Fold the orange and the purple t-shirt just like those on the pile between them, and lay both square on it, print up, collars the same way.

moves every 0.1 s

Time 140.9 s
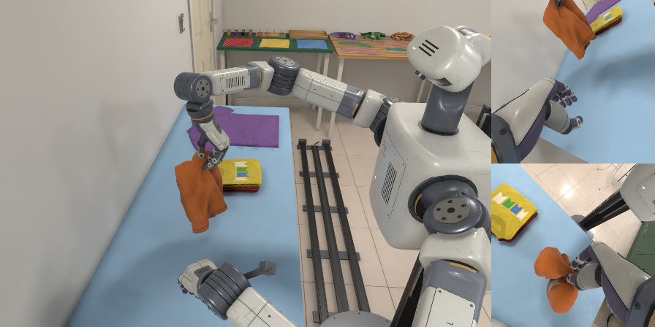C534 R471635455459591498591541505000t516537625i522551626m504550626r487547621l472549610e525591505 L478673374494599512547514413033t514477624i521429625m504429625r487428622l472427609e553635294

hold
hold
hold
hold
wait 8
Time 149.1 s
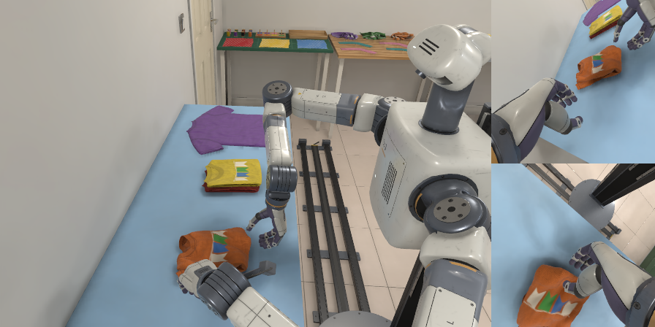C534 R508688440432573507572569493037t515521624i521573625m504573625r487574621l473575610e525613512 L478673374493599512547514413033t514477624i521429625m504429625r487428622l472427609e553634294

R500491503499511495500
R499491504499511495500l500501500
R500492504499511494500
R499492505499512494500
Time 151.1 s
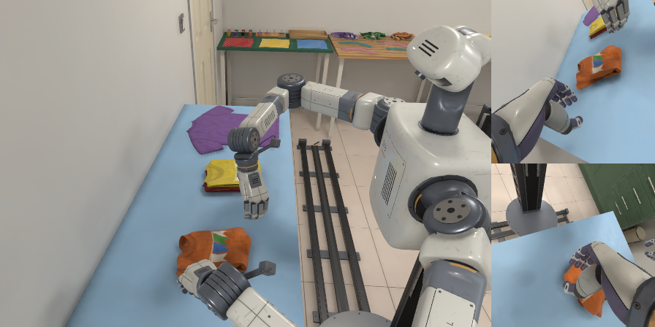C534 R505677457486595527543531415039t515520624i521574626m504574625r487575621l473576610e538614532 L478673374494599512547514413033t514477624i521429625m504429625r487428622l472427609e553635294

R496499511494515497500
R496499511494515498500
R496499511494516498500
R496499511494516499500
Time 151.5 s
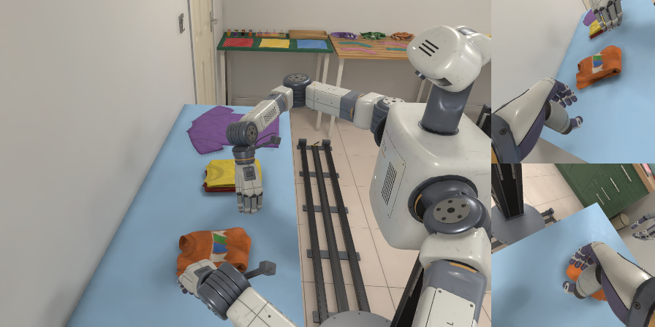C534 R504676460494597522527523406039t515520624i521574626m504574625r487575621l473576610e544616539 L478673374493599512547514413033t514477624i521429625m504429625r487428622l472427609e553635294

R496500511494516499500e516501514
R496500511494515499500e517501514
R496500510494513500500e515499512
R497500508495511500500e513500510
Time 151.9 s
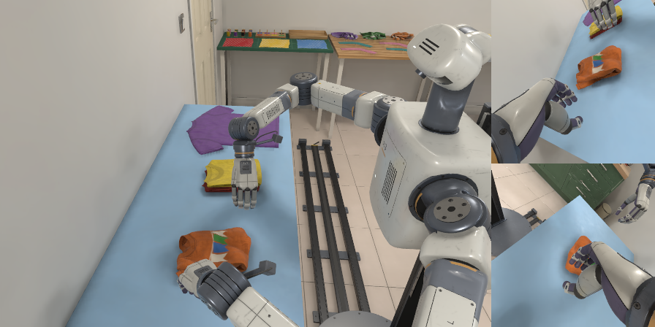C534 R502676465499599513503513401039t515520624i521574626m504574625r487575621l473576610e551616544 L478673374493599512547514413033t514477624i521429625m504429625r487428622l472427609e553634294

R498500506496509500500
R498499504497506500500
R499500502499503500500
hold
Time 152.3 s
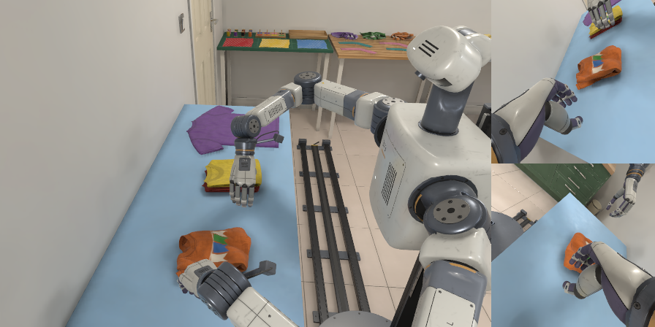C534 R502676467501600509494509401039t515520624i521574626m504574625r487575621l473576610e554617546 L478673374493599512547514413033t514477624i521429625m504429625r487428622l472427609e552635294

hold
hold
R501500499499503500500t500499500i500501500m500501500r500501500l500501500 L503500504500498500500t501502500i500499500m500499500r500499500l500499500
R501500498497507500500t500498500i500502500m500502500r500502500l500502500 L507500510501496500500t501503500i500498500m500498500r500498500l500497500
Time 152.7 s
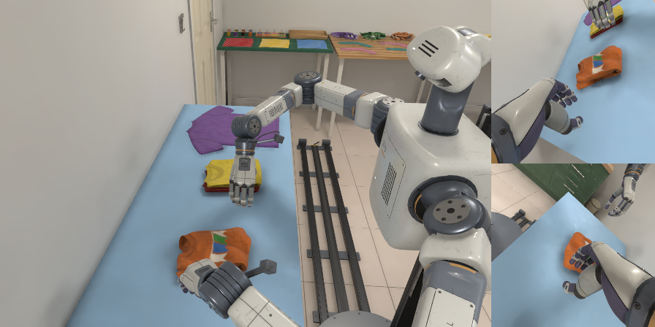C534 R502676466501600508491508401040t515520624i521574626m504575625r487575621l473577610e554617547 L479673375493599512549514414034t515478624i521428625m504428625r487428622l472426609e553635294

R502501497496511500500 L512501516502493500500r500498500
R502501495495513499500t500498500i500502500m500502500l500502500 L515501520502491500500t500503500i500497500m500497500r500497500l500497500
R502501494494515499500i500501500m500501500r500501500 L516501521502491500500
R502502494494516500500t500498500i500501500m500501500r500502500 L516502522503491500500t500503500i500498500m500497500r500498500l500498500
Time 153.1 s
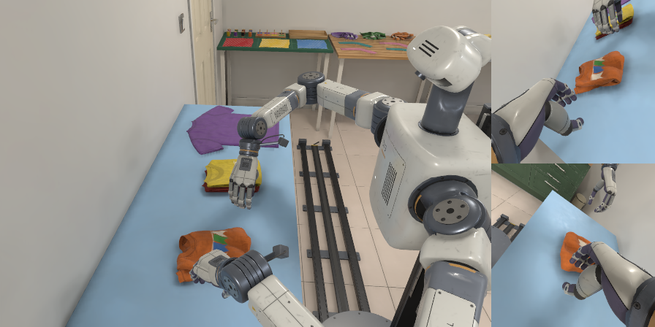C534 R502677464503600500472501404044t515518624i521577626m504577625r487577621l472579610e557618549 L485673383492599514559516421041t515481624i521425625m504425625r487425622l472423610e554635293

R503502494494515501500m500501500r500501500 L516503522503490500500
R503502495494515501500t500498500i500502500m500502500r500502500l500502500 L516502522503490500500t500502500i500498500m500498500r500498500l501498500
R502503495494515501500i500501500m500501500r500501500 L516502522503490500500
R502504495494516501500t501498500i500502500m500501500r500502500 L515503522503490500500t500502500i500498500m500498500r500498500l500498500
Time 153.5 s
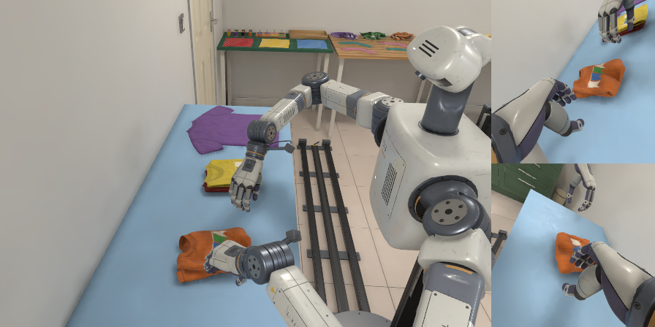C534 R503678461500600492452493413047t514516624i521578626m504578625r487579621l472581610e562619551 L491674392489598517569519431045t515483624i521423625m504423625r487423622l473421610e553639295

R502503494494515502500i500501500r500501500 L514504522503490501500
R503503494494515502500i500501500m500501500r500501500l500501499 L514505522503490501500t500502500i500498500m500498500r500498500l500498500e494516511
R503504495495515503500t500499500i500501500m500501500 L514506521503490501500
R503506494495515503500t500499500m500502500r500501500l500502500 L514507521502490501500t500502500i500498500r500498500l500498500
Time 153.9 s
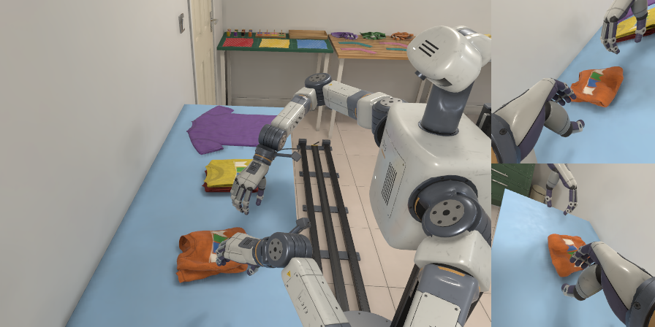C534 R504679459495599485436486424049t515515624i521579626m504579625r487580621l472581609e566621553 L496676400486597519577523441048t515485624i521422625m504421625r487421622l473419610e551646299

R503506494494515503500i500501500 L514508521502490502500
R502507494494515503500t500499500i500501500r500502500 L513509521503490502500t500502500i500498500m500499500r500498500
R503508494495515504500i500501500 L513511521503490502500l500499500
R503507494495515504500t500499500i500501500m500501500e504518498 L512512520503491502500m500498500
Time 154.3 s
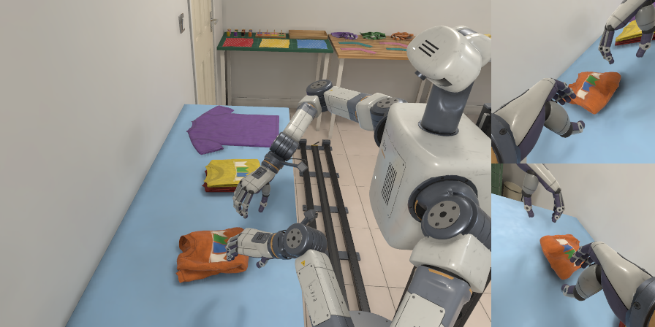C534 R505682456487597479423477440052t515514624i521580625m504580625r487581621l472583609e568627553 L501680409481596520584527453052t515487624i521420625m504420625r487419622l472417610e550657307

R502507495496514504500 L511511518503492502500
R501506496497511504500l500501500 L510509515502493502500
R501505497498508503500 L507507511501495502500
R500503498498506502500 L505506508501496501500
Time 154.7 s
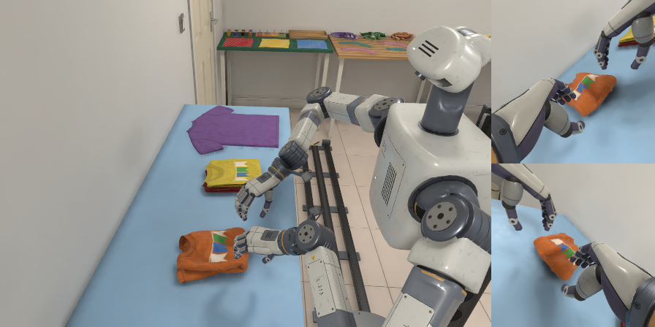C534 R505684454478595477415470456053t515513624i521581625m504581625r487582621l472584609e570634552 L506684416476595521588531464053t515487624i521419625m504419625r487419622l472417610e551667315

R500502498 L502503504
hold
hold
hold
R496501498500501501500 L496501501500502501500
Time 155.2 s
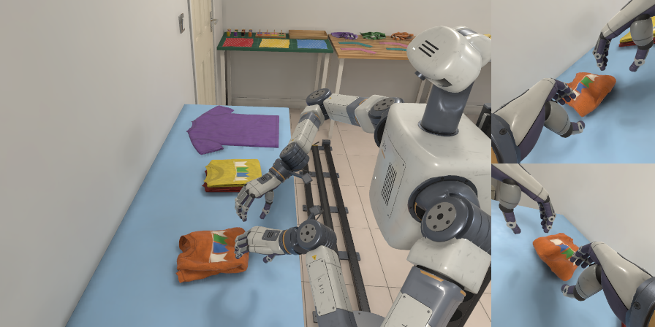C534 R505685454477595477415469458053t515513624i521581625m504581625r487582621l472584609e570635552 L506684416475595521588531465053t515487624i521419625m504419625r487419622l472417610e551668317

R492502496500501502500l500499500 L492502503500504502500
R487505494500501502500 L487505505500505502500
R484507493500501502500m500499500 L486507506500506502500m500501500
R485509494500501502500 L487509506500506502500
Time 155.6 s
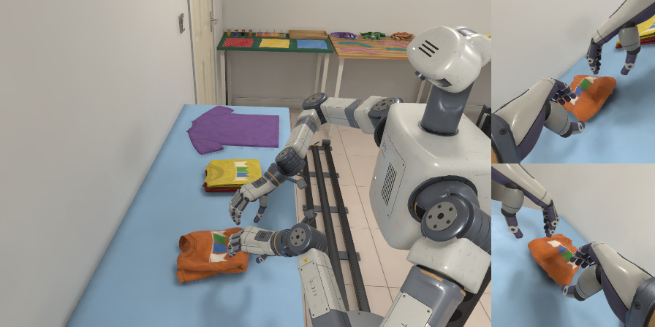C534 R500687451474594477415467459053t515513624i521581625m504581625r487582621l472583609e566638549 L501687419474594523584533458053t515487624i521419625m504419625r487419622l472417610e550667316

R488509495500501502500t500502500i500499500r500499500 L489509504500506501500t500498500i500501500r500501500l500501500
R493511497t500501500 L493511502500505500500t500499500e498495496
R496512498t500501500l500499500 L496512501500504500500t500499500e500496496
R499515499500500499500m500499500r500499500 L498515500499503499500m500501500
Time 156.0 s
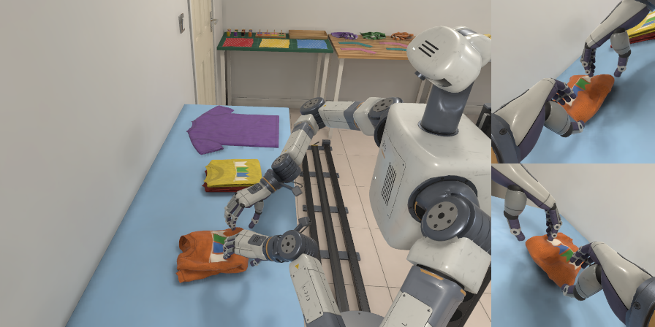C534 R497691450473594478415466460051t515514624i521580625m504580625r487581621l472582609e564642547 L498691420475594524581534452051t515486624i521420625m504419625r487420622l472418610e549665315

R499516499501500498500 L499517500499503498500
R500516500502500497500 L499516500498502497500
R499513500502500496500 L499513500498501497500
R499511500503500494500 L499510500497500495500
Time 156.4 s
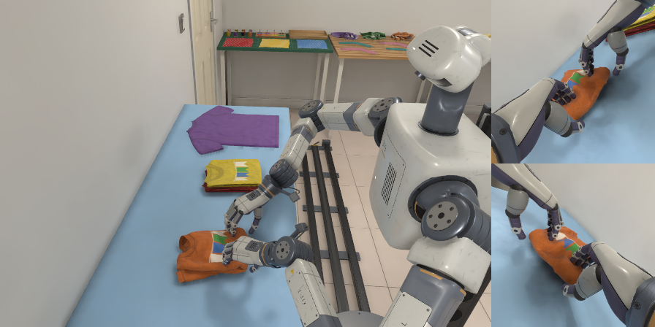C534 R497698450478595480414471459051t515514624i521580625m504580625r487580621l472582609e563644545 L498697420480595522581529450051t515486624i521420625m504420625r487420622l472418610e550666315

R499509500503500493500 L499509500496500493500
R499507499504500492500e486492495 L499507501496500493500
R499505499504500493500e486491495 L499505501496500493500
R499503500503500494500 L500504501496500494500
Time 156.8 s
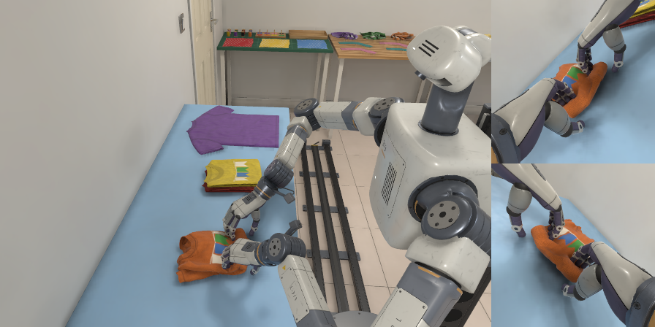C534 R497700450487598484411481458051t515514624i521580625m504580625r487580621l472582609e558641543 L498700420489598517584519448051t515486624i521420625m504420625r487420622l472418610e546665318

R500502500502500495500 L500502500497500496500
hold
L499500500499500499500
hold
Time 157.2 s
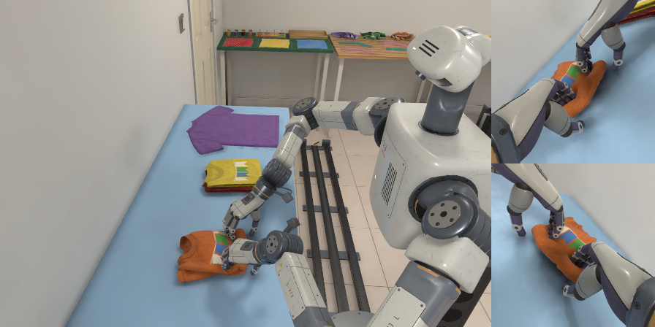C534 R497701450491599486411486457051t515514624i521580625m504580625r487580621l472582609e556640542 L498701419493599514584514448051t515486624i521420625m504420625r487420622l472418610e544664319

hold
Ri499499500 Lm501500500
Lr501501500
hold
Lm500501500
hold
Rm501500500
Rt500503500i501497500m500497500r500497500l500498500 Lt500497500i500503500m500503500r499502500l500502500
R499501500t500504500i501498500m500499500r500494500l500494500 L500501500501500500500t500496500i500502500m500501500r499505500l500506500
R498501499500500501500t500502500i500498500m500498500r500498500l500499500 L499501501501500501500t500498500i500502500m500502500r500502500l500501500
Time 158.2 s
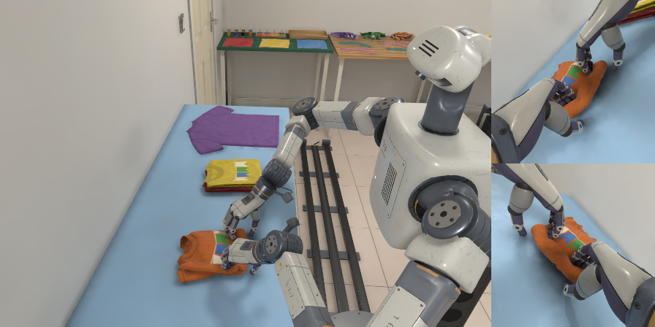C534 R497701450491599486411486458047t515516624i521578625m504578625r487577621l472579610e556640542 L498701420492599515584514448047t515484624i521422625m504422625r487422622l472420610e544664319

R497501498t500502500i500498500r500495500l500495500 L498500501t500498500r500505500l500505500
R497500499499500502500t500507500i500496500m500498500 L497500502501500502500t500494500i500504500m500502500
R497500499t500504500i500495500m500495500 L497500502t500496500i500504500m500505500l500503500
R498501499499500502500t500501500i500499500m500499500r500497500l500497500 L498501502501500502500t500496500i500504500r500504500l500503500
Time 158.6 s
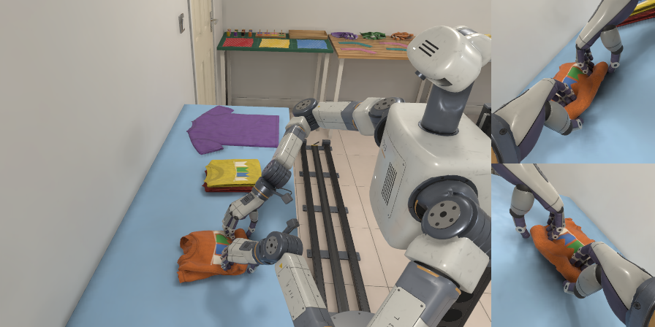C534 R496701450489598485411483458040t515521624i521575625m504576625r487573621l472575610e556641542 L497701420490598516584517448040t515480624i521424625m504424625r487426622l472425610e545665319

R497501499499500502500t500505499i500496499m500498499r500496500l500496500 L498500501502500502500t500497500i500504500m500505500l500503500
R498501499499500502500t500503500i500495500m500495500r500496500l500495500 L498501501502500502500i500504500m500505500r500505500l500504500
R497500499498500503500t500503500m500496500 L498501501501500502500t500497500i500504500m500505500l500504500
R498500498498500503500t500502501i500497501m500496501r500496500l501496500 L498501502501500503500t500497500i500504500m500505500r500504500l500505500
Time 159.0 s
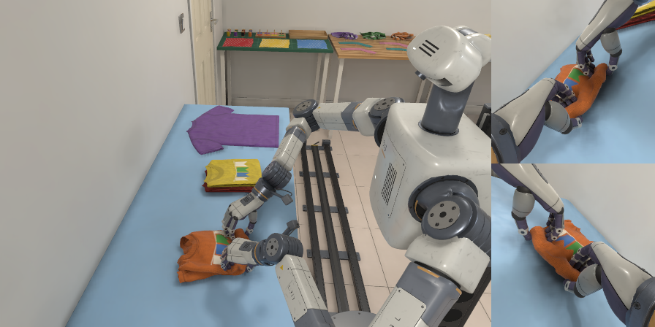C534 R495701449485597483412479458031t515524624i521569625m504570625r487568621l472570610e557642542 L496701421487598518583520448031t515476624i521430625m504431625r487432622l472429610e546665319

R498501499498500504500t500503500i500496500m500496500 L498500501502500504500t500497500i500504500
R499501499498500505500t500504500i500495500m500496500r500496500l500496500 L498500501503500505500t500496500i500504500m500505500r500504500l500504500
R498500500497500506500t499505500m500495500 L498500500504500506500t500496500i500504500
R499500500496500507500i500495500m500496500r500496500l500497500 L499500501505500507500t500496500i500504500m500504500r500504500l500504500
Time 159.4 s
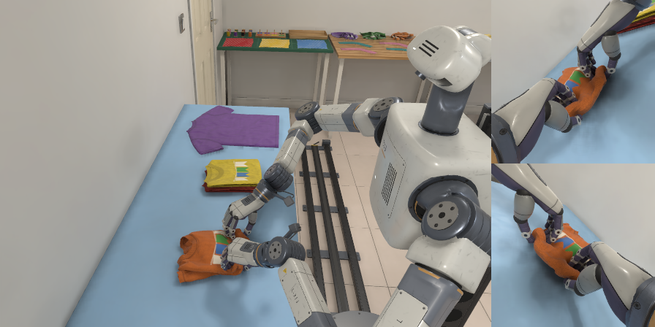C534 R494701449479596481413473458023t515527624i521565626m504566625r487564621l472566610e560645543 L495700421482596521582527449023t515473624i521435625m504436625r487436622l472434610e548667318

R499501500496500508500t500504500m500496500 L500500501505500508500t500496500i500504500
R500501499496500509500t500503499m500499500r500495500l500495500 L500501501505500509500t500496500i500504500m500505500r500505500l501505500e513506495
R499501499496500509500t501510497i500494498m500498499r500495500l500494500 L499501500505500508500t499496500i500504500m500505500r500505500l501507500
R499501500496500508500t501515495i500492497m500496498 L499501500504500506500t499495500i500505500m500505500r500506500
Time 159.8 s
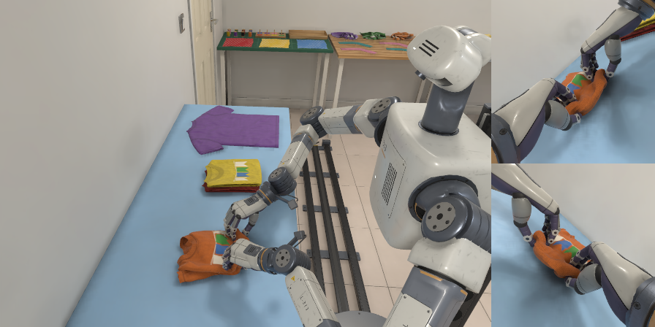C534 R493700448469592476417461460016t515531624i521561626m504562625r487560621l472562610e565650543 L494700422471591528578540451014t516469624i521439625m504440626r487440622l472439610e553669316

Rt501514496i500492497m500496499 L499501500503500504500t500495500i500505500m500506500r500506500l500506499
R500500500t501510497 Lt500494500i500505500m500506500r500506500l500506499
Rr500499500 Lt500493500i500506500m500506500r500506499l500505500
Rt501510497i499493498r500498500l500499500 Lt500492499i500507499m500507499r500507499l500505500
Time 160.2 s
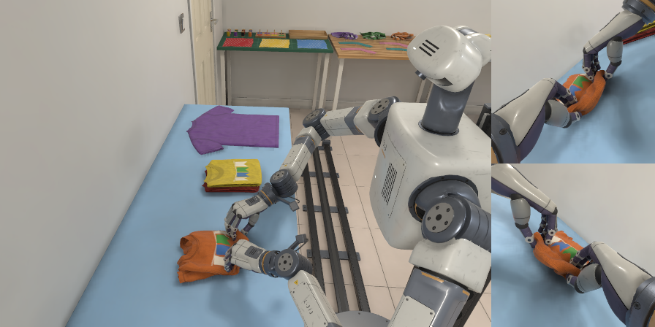C534 R493700448464589473419455461007t515537623i521559625m504560624r487557622l472558610e567652543 L494700422466589531576545453007t515466626i521444626m504445627r487448622l472447609e556671316

Rm500498499 Lt500497499i500508499m500508499
L500501500i500508498m500505498
Rt501510497i500492498m500497499r500498500l500499500 Lt500487497i499506498m500505497
Lt501480495i499508497m500505497
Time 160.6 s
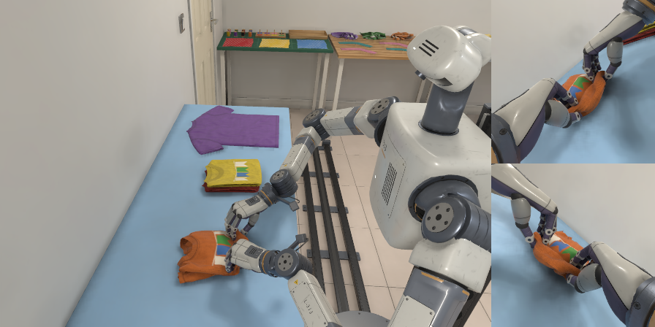C534 R493700448464589473419455461007t515538623i521559625m504560624r487556622l472557610e567652543 L494700422466589531576545453005t515468626i522447626m504448627r487452622l472451609e556671316

Lt501475492i499510496m500507496
Rt501511496i499491497m500497499l500499500
Rr501498499 Lt502476492m501508496
hold
Rm500497499
Li498512495
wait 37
R499497500500501500500 L499498499500499500500
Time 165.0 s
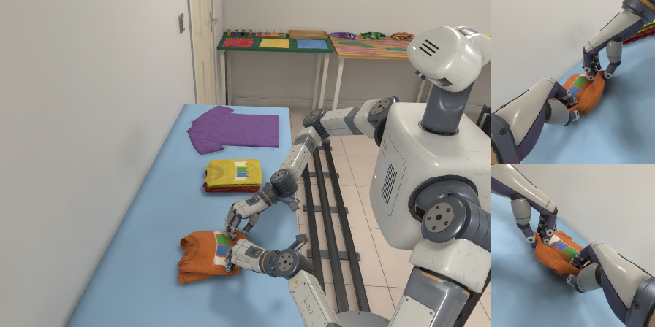C534 R493700448464589473419455461006t515538623i521558625m504559624r488555622l472556610e567652543 L494700422467589531576545453003t515465626i520446626m504447627r487451622l472451609e556671316

R499494501 L499494499500498499500
R498489501500501499500m500497499 L498489498500497498500
R498485502500501498500 L497484498500496498500t502477492
R497479502500501497500 L497479498500495498500
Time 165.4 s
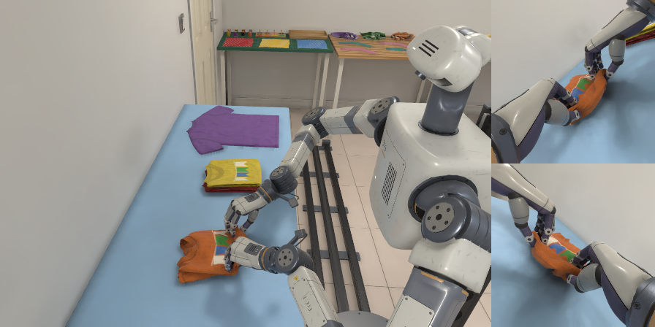C534 R492697449464589473418456463006t515538623i521558625m504559624r488555622l472556610e566649544 L493697421467590530578544455003t515465626i520446626m504447627r487451622l472451609e554670316

R496476502500501497500e490481504 L496476499500495497500
R494474501500501496500 L494474499499495496500
R494474501501501496500t501512496 L493474498499495496500
R492474501501501495500 L493474499499496495500
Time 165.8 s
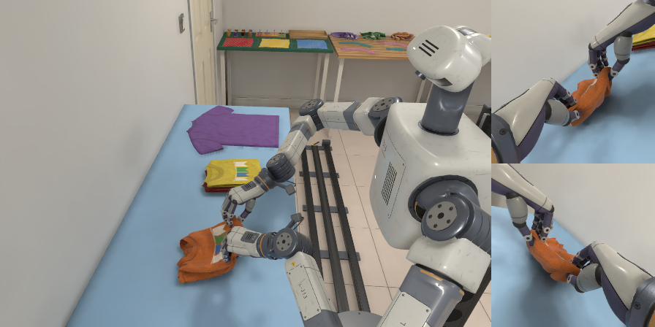C534 R490686449469591474415461464006t515538623i521558625m504559624r488555622l472556610e562642545 L491686420470591527584539461003t515465626i520446626m504447627r487451622l472451609e549668319

R492474501501501495500 L493474499499496495500
R491474501501501494500 L491474499499496495500
R491474501501500494500m500497499 L491474499498497494500e478485508
R491473500501500494500 L491473500498497494500e477483507
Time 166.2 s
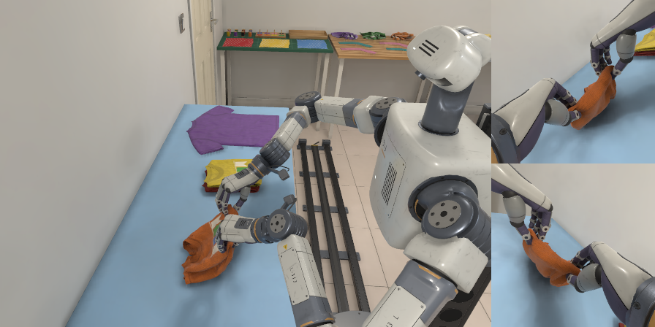C534 R487676450476594476412468464006t515538623i521558625m504559624r488555622l472556610e557634545 L488676420475594524588532465003t515465626i520446626m504447627r487451622l472451609e541663322

R490474500501501495500r500498500 L490473499499497494500i500512496
R490474500501501495500l500499500e487478496 L490474499499497494500
R489474501501500494500 L489475499499498494500
R488474501501500494500 L488475500500498494500
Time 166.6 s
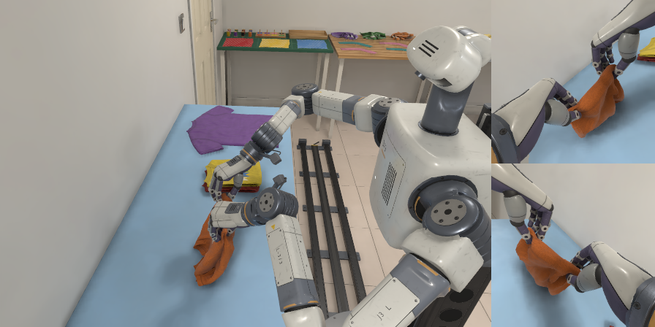C534 R483665450483596477410476464006t515538623i521558625m504558624r488554622l472555610e552625544 L485665420483596521592524468003t515465626i521446626m504447627r487451622l472451609e533657326

R487475501501501494500 L487475500500498494500
R487474500501501494500 L487474500500498494500
R487474500501500494500 L487474500499498494500
R488474500501500494500 L488474500499499495500
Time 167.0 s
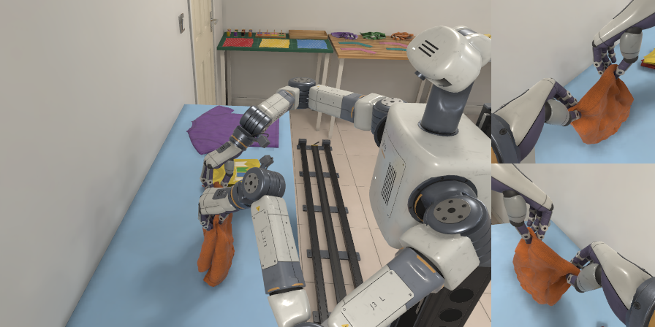C534 R479656450491597478408483465006t515538623i521558625m504558624r488554622l472555610e547619541 L480656420490597521594516470003t515465626i521447626m504447627r487451622l472451609e526650330

R489474501502500495500 L489474500499500495500
R491476500502500495500 L491475500498500495500
R492476500502500495500 L491476500498500495500
R493480500502500496500 L493480501499500496500
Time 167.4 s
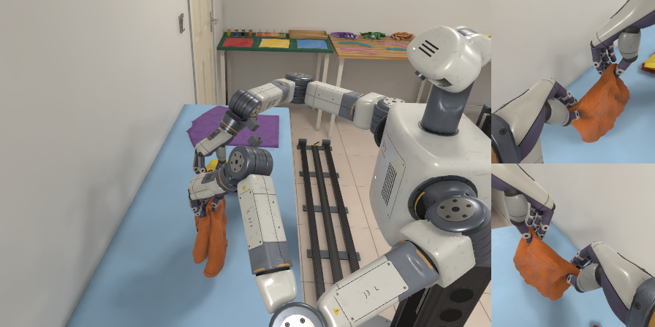C534 R475644450499598481407492464006t515538623i521558625m504558624r488554622l472555610e543613537 L476644420498598519595508470003t515465626i521447626m504447627r487452622l472451609e521643335

R494484501501500497500 L494484500499500497500
R495488500501500498500 L496489500499500497500
R497491501 L497491500
R499495500500500499500
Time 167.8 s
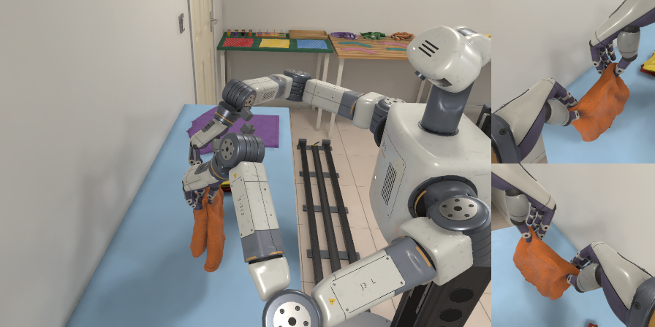C534 R473639450502598483407496464006t515538623i521558625m504558624r488554622l472555610e540610535 L474639420502598518595504470003t515465626i521447626m504447627r487452622l472451609e518639338

hold
R500500500 L500500500
hold
hold
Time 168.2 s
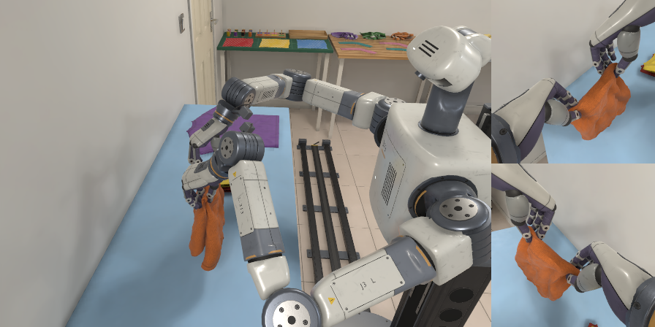C534 R473639450503598482407496464006t515538623i521558625m504558624r488554622l472555610e540610535 L474639420502598518595504470003t515465626i521447626m504447627r487452622l472451609e518639338

hold
hold
hold
hold
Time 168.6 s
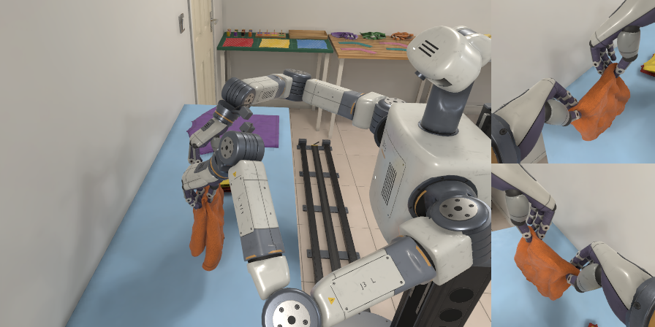C534 R473639450503598482407496464006t515538623i521558625m504558624r488554622l472555610e540610535 L474639420502598518595504470003t515465626i521447626m504447627r487452622l472451609e518639338

hold
hold
hold
hold
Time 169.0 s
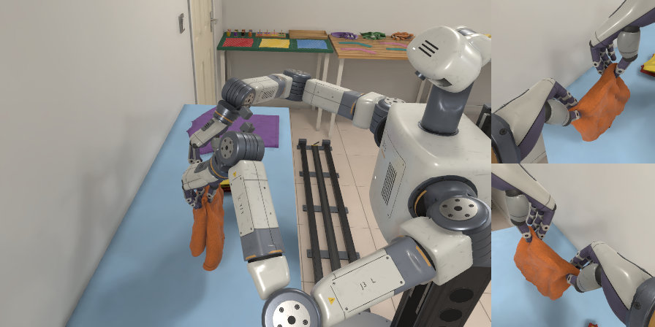C534 R473639450503598482407496464006t515538623i521558625m504558624r488554622l472555610e540610535 L474639420502598518595504470003t515465626i521447626m504447627r487452622l472451609e518639338

hold
hold
hold
B500499500
B500493500
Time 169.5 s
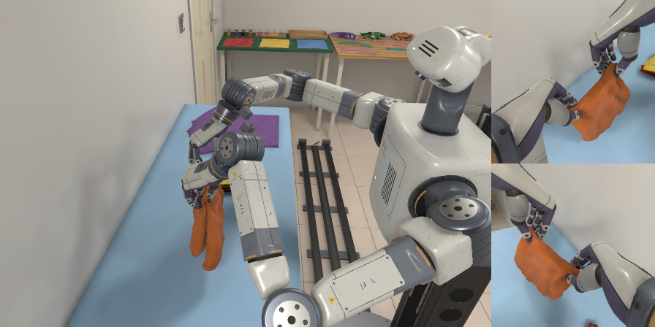C534 R473639450503598482407496464006t515538623i521558625m504558624r488554622l472555610e540610535 L474639420502598518595504470003t515465626i521447626m504447627r487452622l472451609e518639338

B500484500
B500474500
B500465500
B500456500
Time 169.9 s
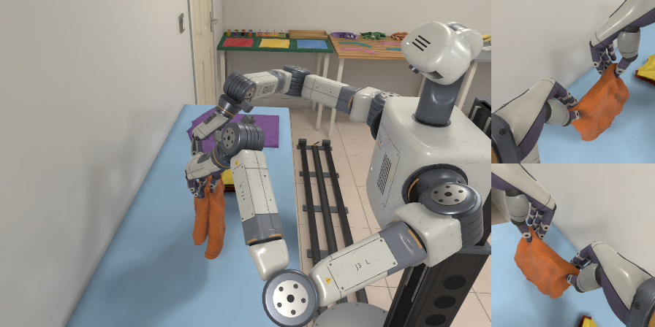C534 R473639463503598482407497464006t515538623i521558625m504558624r488554622l472555610e541610545 L475639433502598518595504470003t515465626i521447626m504447627r487452622l472451609e519639348

B499449501
B499443501
B500437501
B500434500
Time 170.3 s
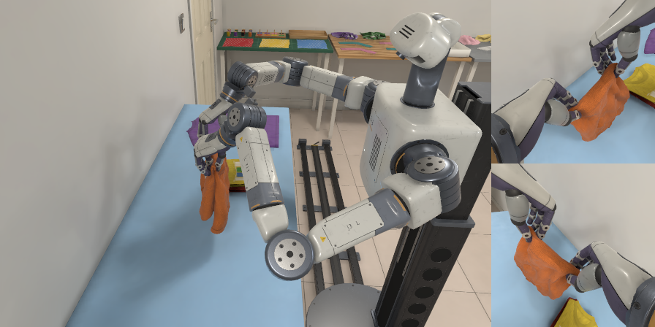C534 R475639485503598482407496464006t515538623i521558625m504558624r488554622l472555610e542610570 L477638454501598518595504470003t515465626i521447626m504447627r487452622l472451609e521639373

B499433500
B499432501
B500433501
B500437500
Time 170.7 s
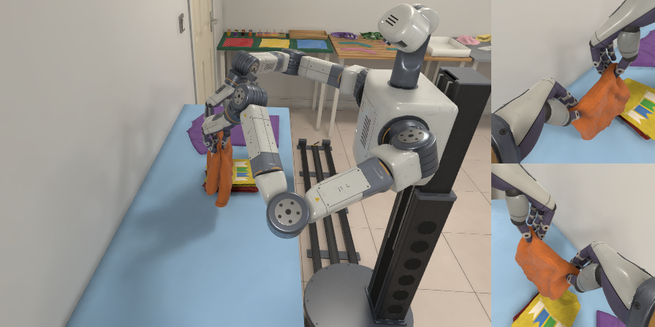C534 R477639518503598482407496464006t515538623i521558625m504558624r488554622l472555610e544610599 L479638488501598518595504470003t515465626i521447626m504447627r487452622l472451609e523639402

B499440500
B499445501
B500452501
B500459500
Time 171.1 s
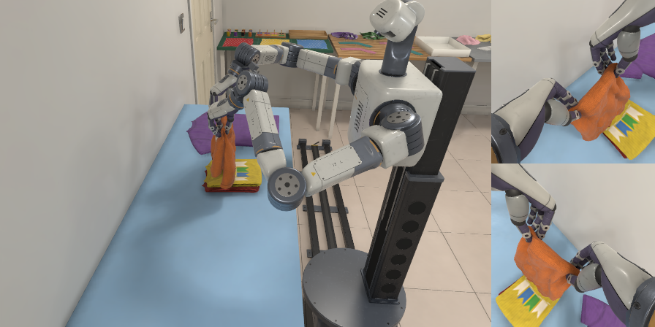C534 R479639541503598482407496464006t515538623i521558625m504558624r488554622l472555610e546610623 L480638511501598517596504471003t515465626i521447626m504447627r487452622l472451609e525639426

B499468500
B499478500
B500487500
hold
